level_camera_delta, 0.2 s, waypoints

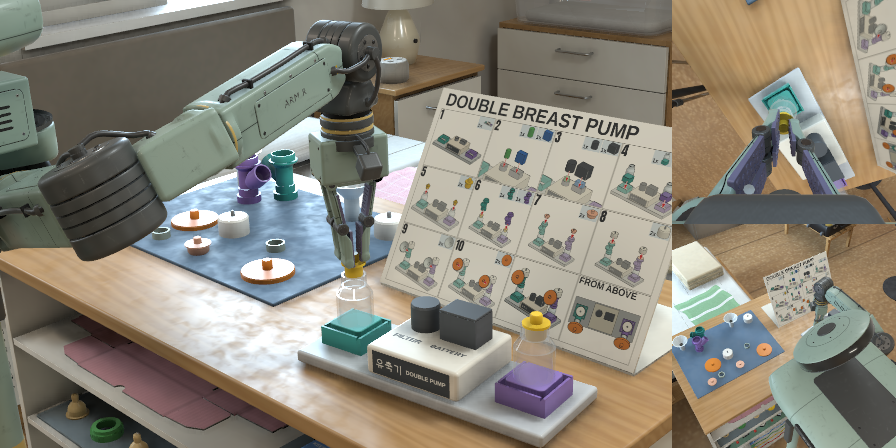R -5 488 1202, 0 100 0, 95 0 32, 11. Base. Camera 634, -2 35 93, 100 5 0

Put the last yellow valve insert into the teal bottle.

R500512499500500500489 B500500500
